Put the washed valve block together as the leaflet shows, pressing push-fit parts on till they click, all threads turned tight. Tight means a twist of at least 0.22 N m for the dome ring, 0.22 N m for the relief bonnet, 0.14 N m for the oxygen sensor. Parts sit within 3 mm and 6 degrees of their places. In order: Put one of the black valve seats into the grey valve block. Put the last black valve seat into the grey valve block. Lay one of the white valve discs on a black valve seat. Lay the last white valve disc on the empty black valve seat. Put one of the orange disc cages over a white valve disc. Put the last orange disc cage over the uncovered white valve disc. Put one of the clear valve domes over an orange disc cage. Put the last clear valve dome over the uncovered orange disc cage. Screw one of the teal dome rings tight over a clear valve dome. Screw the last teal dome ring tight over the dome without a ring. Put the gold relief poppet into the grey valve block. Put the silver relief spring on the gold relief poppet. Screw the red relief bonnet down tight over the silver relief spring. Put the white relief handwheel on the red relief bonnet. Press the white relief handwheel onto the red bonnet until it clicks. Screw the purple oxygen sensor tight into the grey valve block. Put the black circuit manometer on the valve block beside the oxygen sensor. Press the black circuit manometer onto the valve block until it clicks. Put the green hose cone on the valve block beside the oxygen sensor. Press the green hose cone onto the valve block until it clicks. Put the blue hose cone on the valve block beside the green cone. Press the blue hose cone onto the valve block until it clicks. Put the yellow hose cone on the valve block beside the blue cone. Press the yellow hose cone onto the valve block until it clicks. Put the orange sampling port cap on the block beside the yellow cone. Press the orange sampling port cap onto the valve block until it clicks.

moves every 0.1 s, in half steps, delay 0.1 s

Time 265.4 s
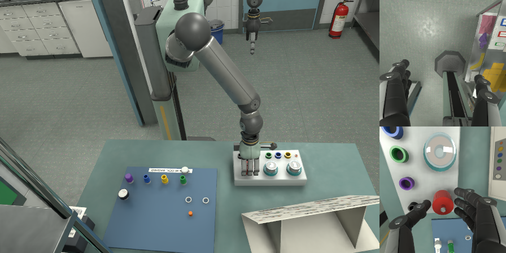C545 R530713396499600495504495400047t500467645i523531647m500531647r477531646e490578417 L563677570499600500485500401126t500576645i523426647m500426647r477426647e554585641

R499498503501460502500t500507500i500492500m500493500r500493500
R499496503500478500500t500510500i500490500m500490500r500490500
Rt500512500i500489500m500489500r500489500
Rt500512500i500488500m500500499r500489500
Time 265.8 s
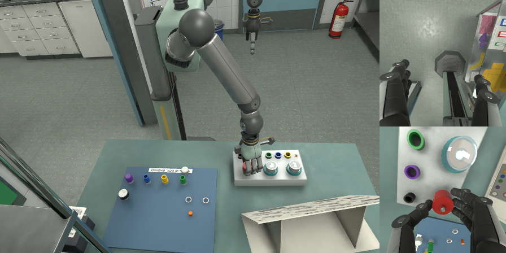C545 R530713396498600495530496405035t500473645i523523647m500526647r477523646e493576419 L563677570499600500485500401126t500576645i523426647m500426647r477426647e554585641

Rt500501500i500498500m500497499r500499500
Rt500509497i500499499m500491498r500499499
Rt500516493i500496497m500485496r500496497
Rt500523490i500492496m500483495r500492497
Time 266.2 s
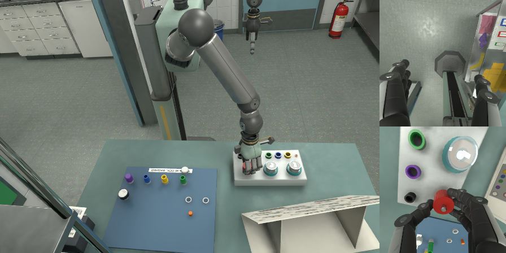C545 R530713396499600495530496405033t500475645i523517646m500526647r477518646e492576419 L563677571499600500485500401126t500576645i523426647m500426647r477426647e554585641

hold
R499498498t500523490i500492497m500480494r500494498
Rt500523491i500493498
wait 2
R499498498499522498500
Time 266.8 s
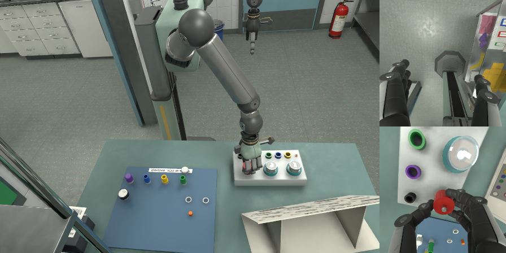C545 R530713396499600495530496405032t500477645i523514645m500526647r477515644e493576419 L563677571499600500485500401126t500576645i523426647m500426647r477426647e554585641

R499498498499548498500
R499498498498576496500
R499496498497598495500
R499496498497610495500
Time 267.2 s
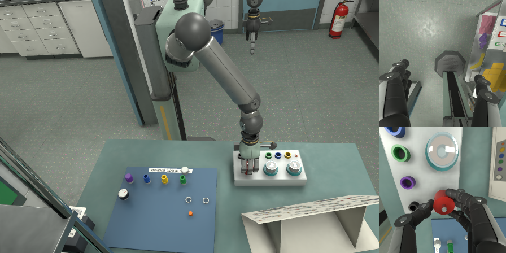C545 R530713396499600495488495401032t500477645i523514645m500526647r477515644e490578417 L563677571499600500485500401126t500576645i523426647m500426647r477426647e554585641

R499496498497612495500
R497496499497612495500
R497496499497610495500
R497496499497612495500
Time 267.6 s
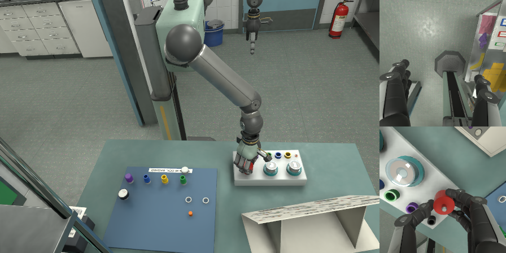C545 R531713396499600495426496433032t500477645i523514645m500526647r477514644e483582412 L563677570499600500485500401126t500576645i523426647m500426647r477426647e554585641

R497496499499612494500
R497496499499612494500
R498496501497610495500
R498494501497608495500
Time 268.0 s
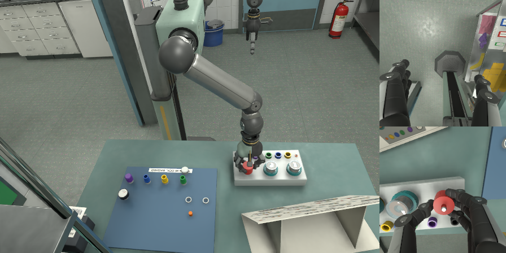C545 R530714396498600495402499520032t500476645i523514645m500526647r477514644e477589408 L563677570499600500485500401126t500576645i523426647m500426647r477426647e554585641

R498494501497610495500
R498494501497610493500e483524488
R499494503497610493500
R499494503497610493500
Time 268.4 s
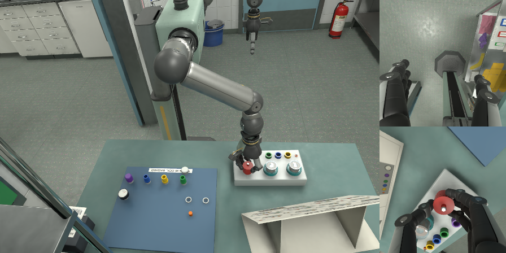C545 R530714396498600495447503585032t500476645i523514645m500526647r477514644e472595405 L563677570499600500485500401126t500576645i523426647m500426647r477426647e554585641

R501494502497610493500
R501494502497610493500
R501494502497608495500
R503494501497608495500
